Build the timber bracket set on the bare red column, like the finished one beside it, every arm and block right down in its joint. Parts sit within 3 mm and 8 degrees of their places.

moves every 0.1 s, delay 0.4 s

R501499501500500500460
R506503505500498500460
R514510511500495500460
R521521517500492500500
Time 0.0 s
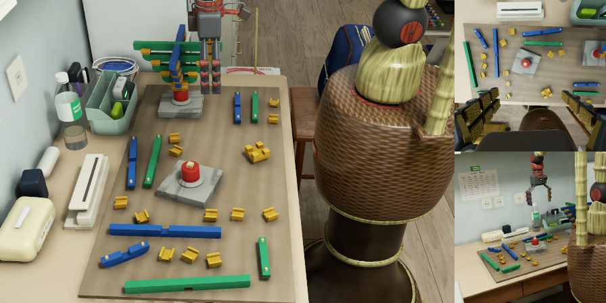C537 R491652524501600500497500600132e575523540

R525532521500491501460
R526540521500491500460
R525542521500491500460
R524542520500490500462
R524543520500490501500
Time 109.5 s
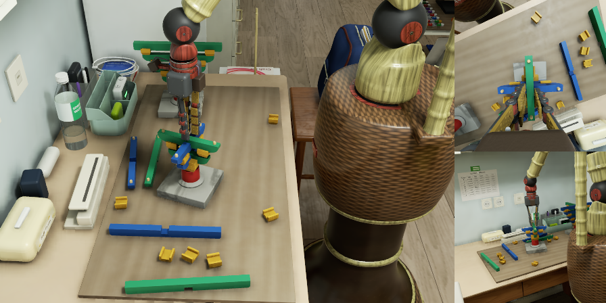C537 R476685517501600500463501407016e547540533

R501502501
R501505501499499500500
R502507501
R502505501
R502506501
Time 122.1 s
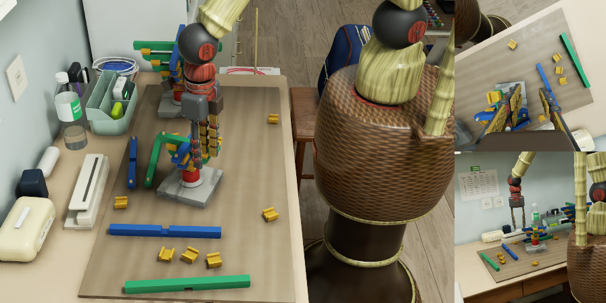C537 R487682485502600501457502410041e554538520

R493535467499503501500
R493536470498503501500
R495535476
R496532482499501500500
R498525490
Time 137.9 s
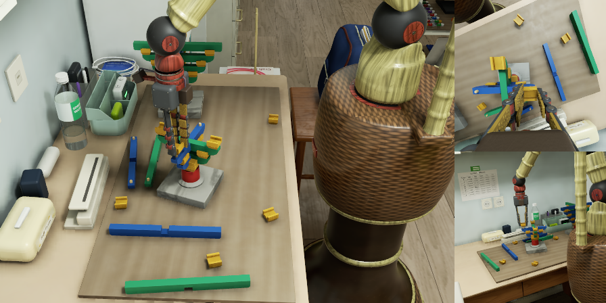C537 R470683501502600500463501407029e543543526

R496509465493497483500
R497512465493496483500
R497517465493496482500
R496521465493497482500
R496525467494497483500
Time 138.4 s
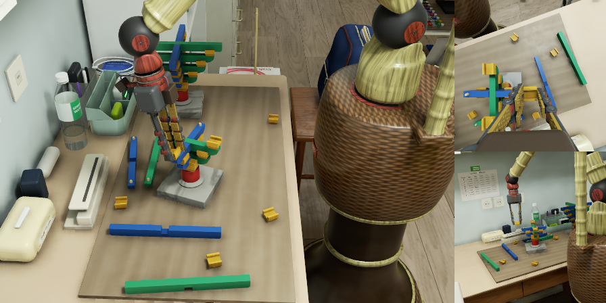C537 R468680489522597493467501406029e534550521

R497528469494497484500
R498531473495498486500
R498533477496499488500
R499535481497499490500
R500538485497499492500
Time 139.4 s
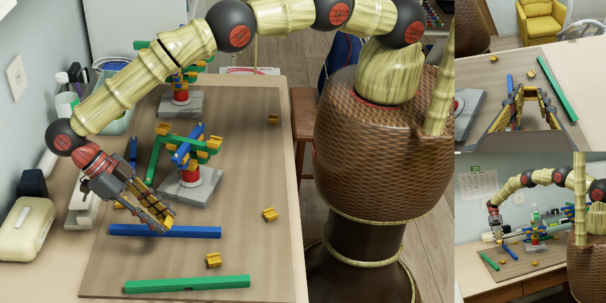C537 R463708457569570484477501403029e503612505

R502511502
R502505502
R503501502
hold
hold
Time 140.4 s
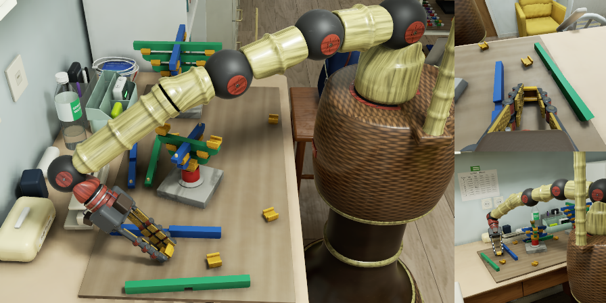C537 R463726455572568483477500403029e502636504

hold
R503512502498500501513
hold
hold
hold
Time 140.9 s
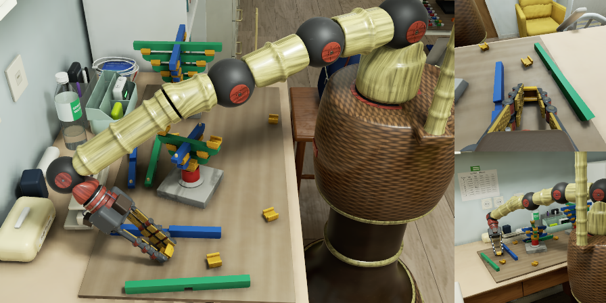C537 R463726455573567484477502403029e503643504

hold
hold
hold
R503512502
R502511502
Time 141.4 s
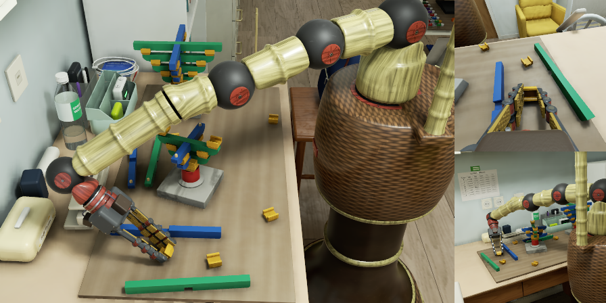C537 R462726455573566484477501403029e503644504

R498507503
R493503504
R491500504e505533507
R493499505498500503500e505527506
Re504514503
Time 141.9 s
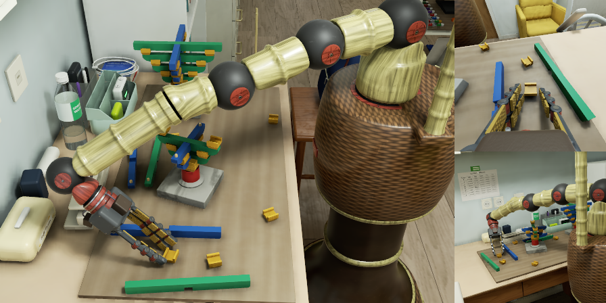C537 R463726455573566484477502403042e503644504

hold
hold
hold
R502494503e494469498
R503488503e490446496
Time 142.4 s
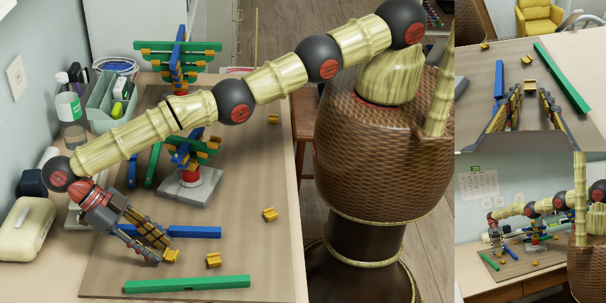C537 R460726456573566483476501403042e504656506

R504482504
R506482503
R505482502500501502500
R504484501501505504500
R504487501502510506500
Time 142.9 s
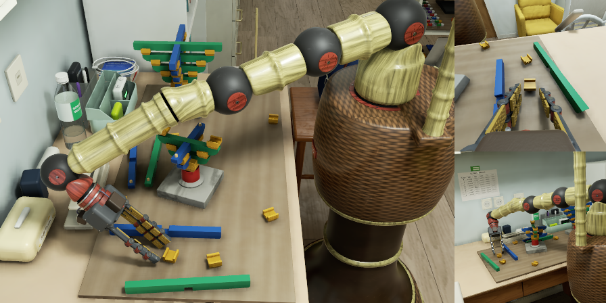C537 R459725456572567482477500403042e502644505

R505490500502514507500
R504493500503516508500
R504495500504517509500
R503495500504517509500
R504496500504516508500
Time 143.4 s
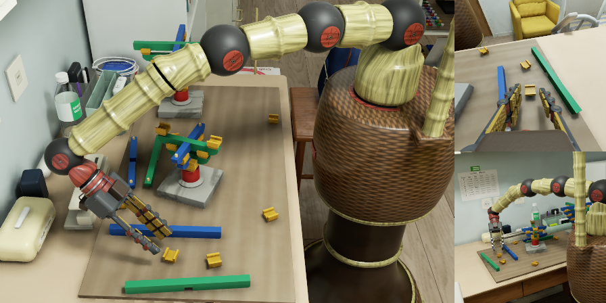C537 R460718456568570478470500405042e501619506

R503496500505516507500
R504497500506517507500
R504496500506517507500
R504496500506517506500
R503496500506517506500
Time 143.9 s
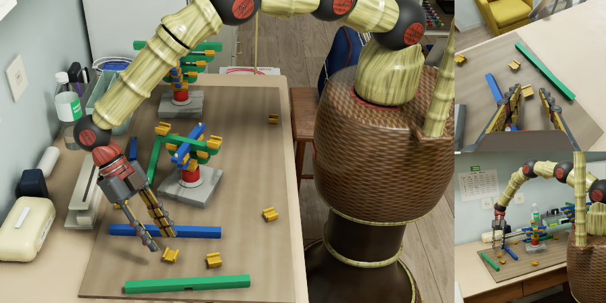C537 R462716455548581465443499418042e506593509

R504497500507517505500
R504497500507516505500
R504498500508516505500
R505498500508517504500
R504497500508517503500
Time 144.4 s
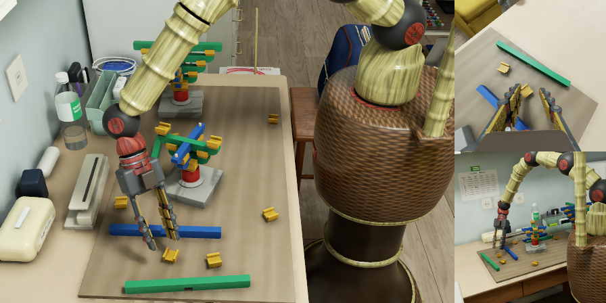C537 R464716455526589463420499440042e514578509

R504497501508517503500
R504497500508517502500
R505498500508517502500
R505498500508517501500
R505498500509517501500
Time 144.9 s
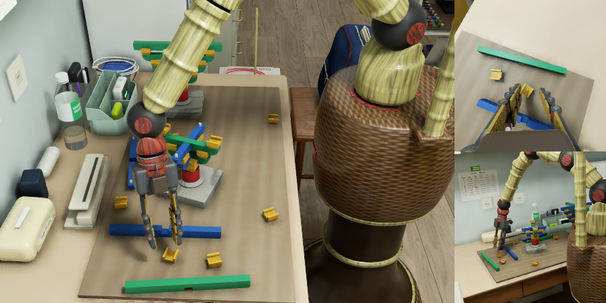C537 R465715455509595471406499467042e521569505

R504499500509517500500
R505499501509517499500
R504499501508516499500
R504500501506513499500
R504502501504510499500
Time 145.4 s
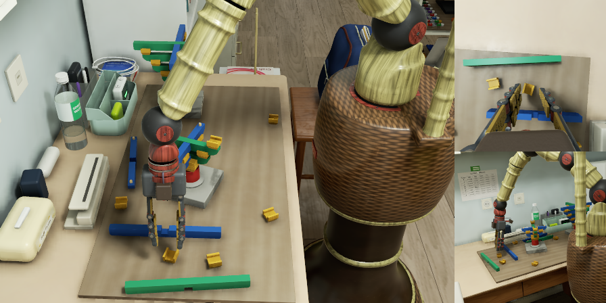C537 R467715454499599483400498494042e526565499

R503503501503506500500
R501504501502503500500
R501504501
R501502501
hold
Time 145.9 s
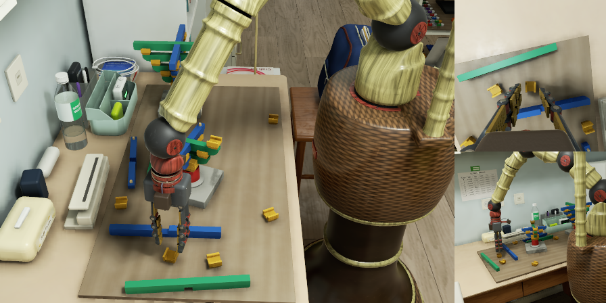C537 R469716454498600498402499521042e528567494

hold
R500505500500500499500
R499513500
R499519500500500499500
R500517501
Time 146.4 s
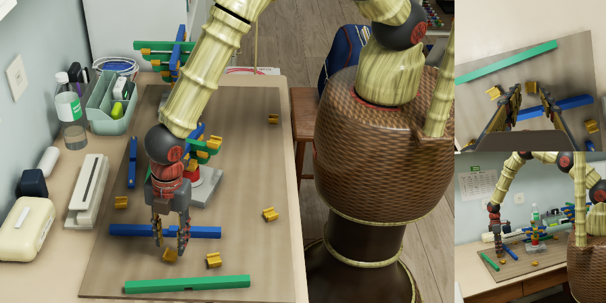C537 R469718454498600501403498525042e527569493

R501512501
R501505501
R502501501
hold
R501498501
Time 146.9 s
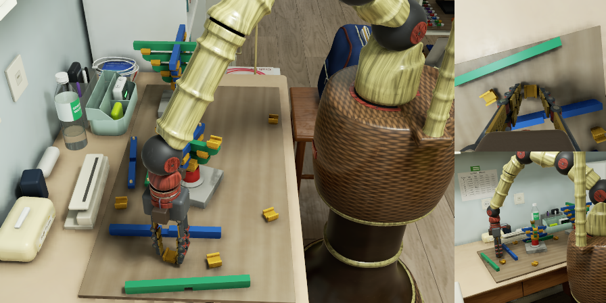C537 R468726454500600501403500525042e524575492

hold
R501498501500500500460
R501498501500500500460
R501498501499500500460
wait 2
R501498501500501500461
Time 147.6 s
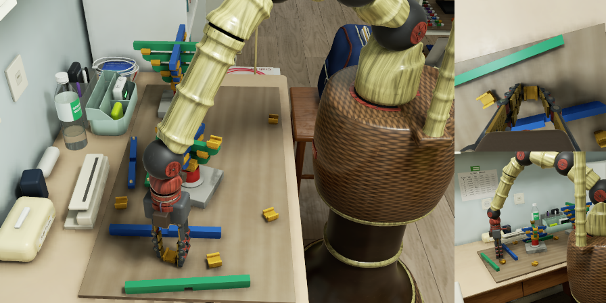C537 R468728454500600501403500525042e524576491

hold
hold
R501497501
R501490501
R501481501500499501500
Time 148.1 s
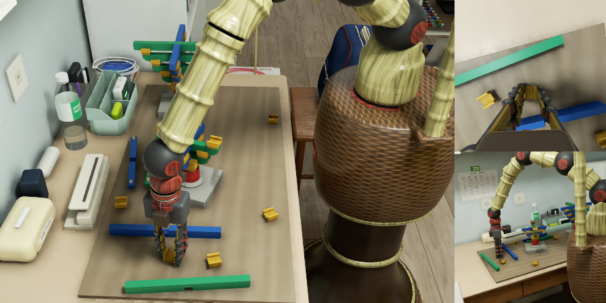C537 R469728454500600500403500526029e524576491

R501470503
R502462505500500500500
R503453511
R504449518500501499500
R505449526
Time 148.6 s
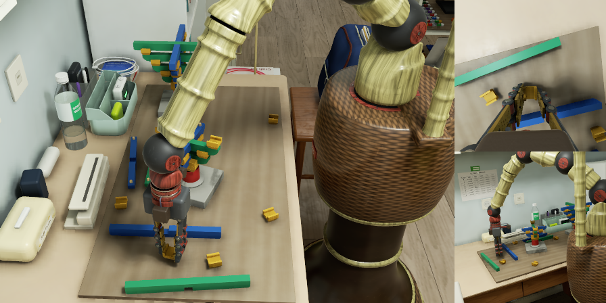C537 R469723454499600500403499525029e525573492

R507453532500502499500
R508458538
R509463543501502499500
R509468547501502499500
R509472549501502500500
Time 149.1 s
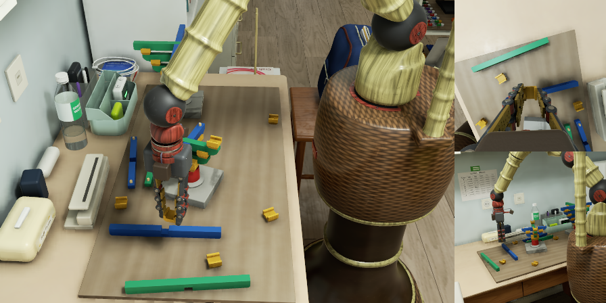C537 R470701461499600499403499526029e533556501

R510476551501503500500
R511480553501503499500
R510484554500503499500
R510487555
R511490556501502500500
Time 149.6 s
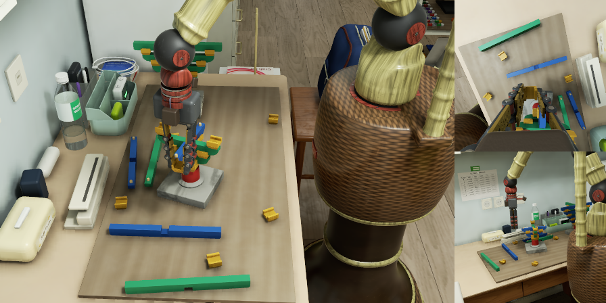C537 R474682486499600499405499530029e543540517

R511493555501503499500
R510497552501503499500
R509500547
R507505539501502500500
R506508530
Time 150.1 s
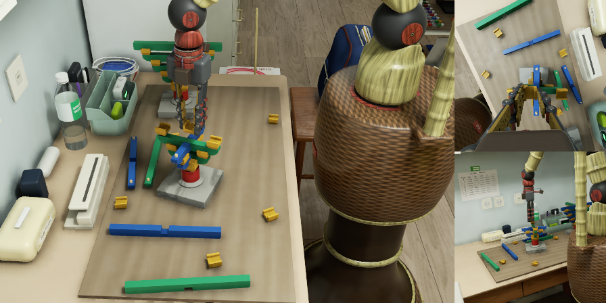C537 R479675511500600498406500534029e551531532

R504513517
R502515507
R501513502
R500509501
R501505501
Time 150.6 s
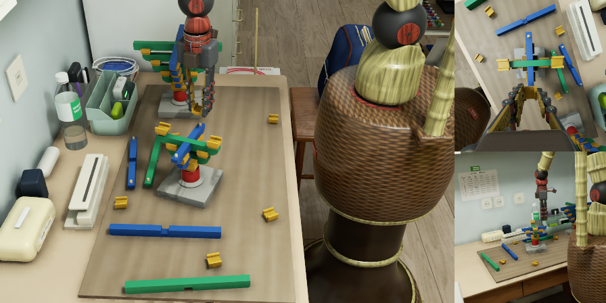C537 R483677534500600498407501537029e553530541

R501503501
hold
hold
hold
R501501501
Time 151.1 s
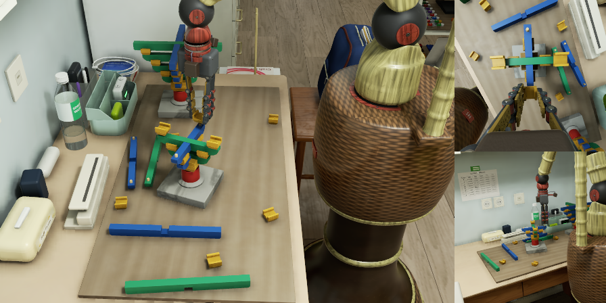C537 R483683534501600499407501537029e549533541

R501504501
R501505501
R500503501
R501501501
R501500501
hold
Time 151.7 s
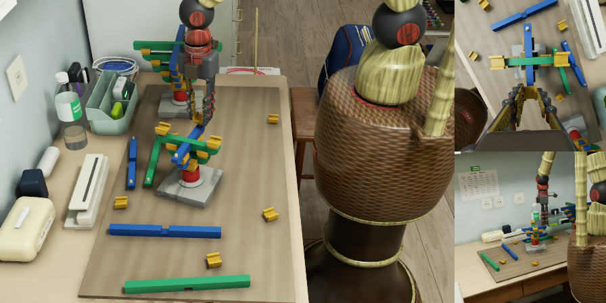C537 R483685534500600499407501537029e548533541

hold
R501500501500500500512
hold
hold
hold
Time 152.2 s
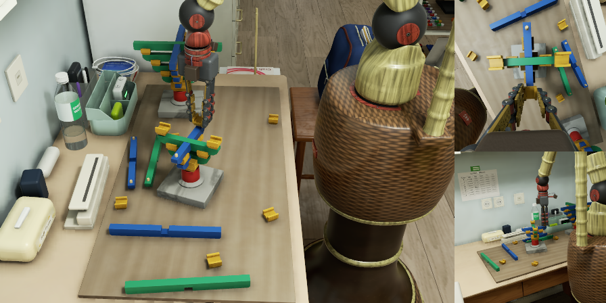C537 R483686534500600499407501537029e547534541

hold
hold
hold
hold
R501494501
R501486501
